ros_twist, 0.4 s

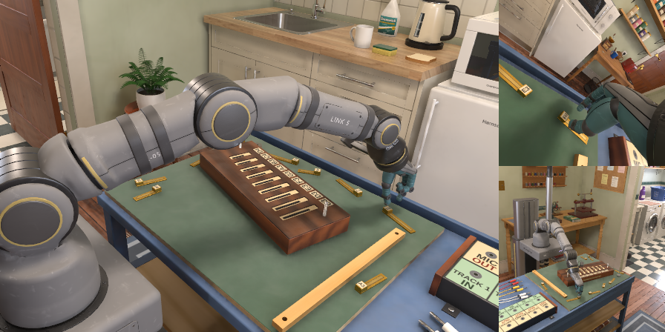R 694 -187 56, 0 0 -100, 95 -30 0, 11, tips 13 23 104, 13 56 106, 5 37 62. Base. Camera -59 -483 540, 63 60 -49, 71 -70 5

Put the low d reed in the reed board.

twist: {linear: {x: 0.005, y: 0.014, z: -0.052}, angular: {x: 0.00, y: 0.00, z: 0.00}}
gripper: {position: 0.011}
thumb: {thumb_x: 0.000, thumb_y: 0.000, thumb_z: 0.000}
index: {index_x: 0.000, index_y: 0.000, index_z: 0.000}
middle: {middle_x: 0.000, middle_y: 0.000, middle_z: 0.000}
cmd_vel: {linear: {x: 0.000, y: 0.000}, angular: {z: 0.000}}
